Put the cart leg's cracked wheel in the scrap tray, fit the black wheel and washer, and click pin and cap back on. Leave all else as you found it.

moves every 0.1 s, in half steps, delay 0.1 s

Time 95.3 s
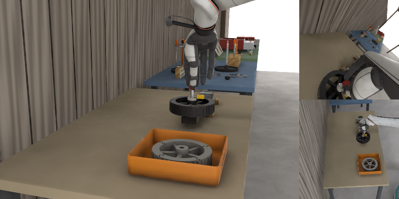C514 R537562545500600500499500600014t522546677i530582679m505579679r483574673l460577655e612481435

R503510499
R503512499
R503512499t499514496i499492497
R501506498
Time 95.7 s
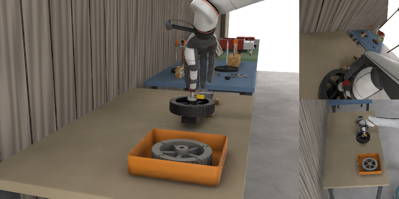C514 R537565545500600500499500600014t521546677i530582678m505579679r483574673l460577655e612481435

hold
hold
Rt500507498i500496499m501497499
R503500499t501500500i500500501m500499500
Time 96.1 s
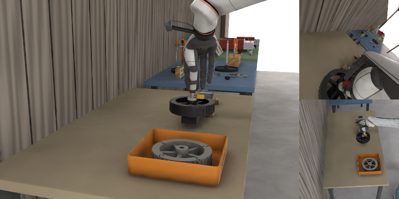C514 R537565545500600500499500600014t521545677i530582678m505579679r483574673l460577655e612481435

Rt500499500i500501500m500501500r500501500l500501500
Rt500499500i500502500m500502500r500502500l500502500
R501502498t499499500i500502500m500503500r500503500l500503500
Rt500498500i500503500m500503500r500504500l500504500
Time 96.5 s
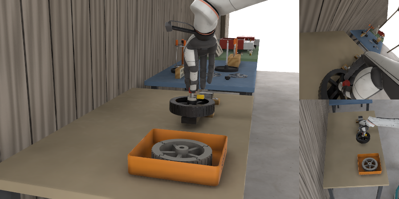C514 R537565545500600500499500600019t521543677i530584679m505582679r483576673l460579655e612481436

Rt500493499i500508499m500511499r500512500l500512500
Rt500490499i500512499m500515499r500520500l500518500
Rt500493500
R503494499t500499500m501506500r500510500l501510500
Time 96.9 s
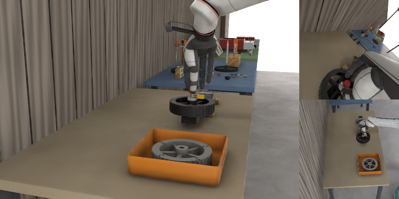C514 R537565545500600500499500600040t521534676i530596678m505596678r482595673l460597655e612482436

R503478499
R502464496
R506466483
R511480468
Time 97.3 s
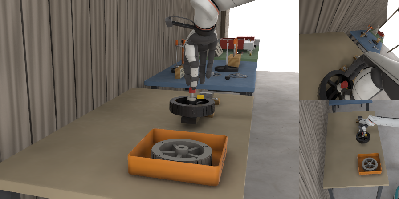C514 R538560544500600500499500600040t521536676i530597678m506597678r482598673l461601655e613480434

R512492461
R511504463
R507512477
R504516491
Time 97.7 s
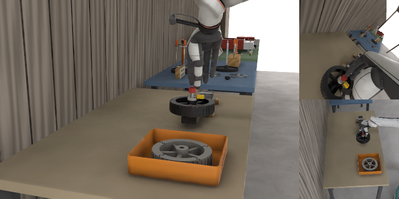C514 R539560537500600500499500600040t521536676i530597678m506597678r482598673l461601655e615475429

R502518496
R503522495i499501501
R503528495
R503534495
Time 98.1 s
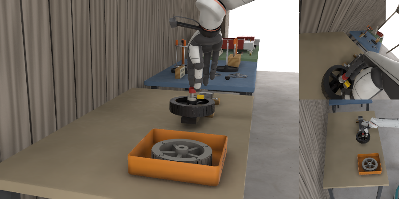C514 R539561537499600502499498600039t521536676i529595677m506597678r482598673l461601655e615474429

R505534494i500503501
hold
Ri501504501
Ri501504502
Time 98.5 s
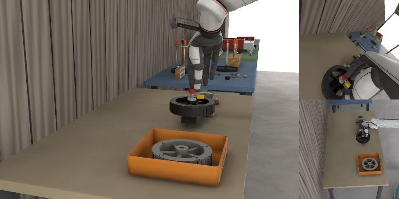C514 R539562537498600503499497600039t521536676i530595677m506597678r482598673l461601655e616474428

R504530495
R504518497i500505502
R504504497
R504490500i500505502
R504478502i501505501
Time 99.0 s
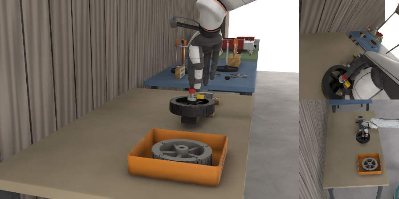C514 R539561537499600501499499600040t521536676i530597678m506597678r482598673l461601655e616474429

R504468502i500501500
R503468499i500498499
R501480498i500497499
R501492498
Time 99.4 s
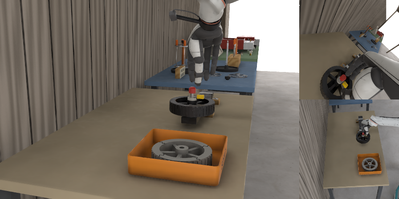C514 R540555537500600500499500600041t521536676i530599679m506597678r482598673l461601655e616474429

hold
Ri500499500
R503496499t500497500i500502500m500503500r500503500l500503500
R504476497t500491500i500508500m500509500r500509500l500509500
R505450494t500486500i500514500m500513500r500514500l500514500
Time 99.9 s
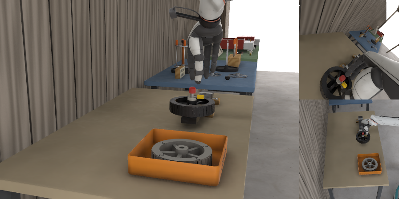C514 R540554537500600500499500600047t521532676i530601678m506601678r482602673l461605655e616474428

R511424485t500484500i500516500m500516500r500516500l501512500
R520412476t500483500i500517500m500517500r500517500l500516500
R529412467t500484500i500516500m500516500r500516500l500515498
R532420462
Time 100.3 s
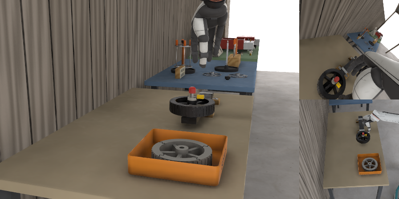C514 R543536532500600500499500600090t521511677i530622678m506623678r482623673l461627655e621468423

R527440466l500503499
R520458476
R512482488
R504494495
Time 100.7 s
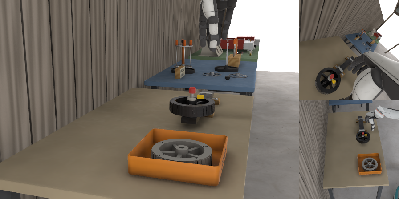C514 R547526527500600500499500600100t521506676i530627678m506627678r482628673l461629654e625464418

hold
hold
hold
hold
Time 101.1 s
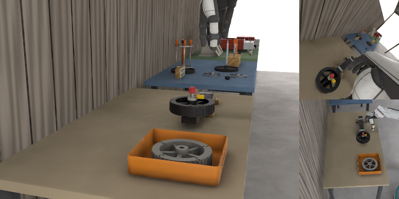C514 R547526527500600500499500600100t521506676i530627678m506627678r482628673l461630654e625464419

hold
hold
hold
hold
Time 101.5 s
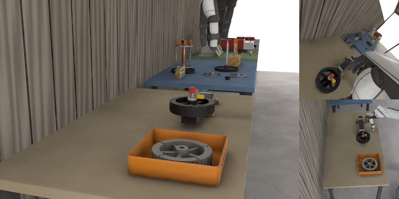C514 R547527527500600500499500600100t521506676i530627678m506627678r482628673l461630654e625464419

hold
hold
hold
hold
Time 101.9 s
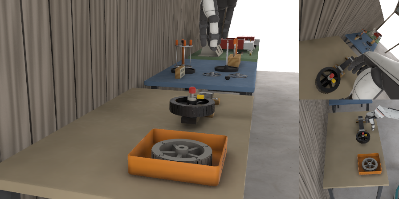C514 R547527527500600500499500600100t521506676i530627678m506627678r482628673l461630654e625465419

done
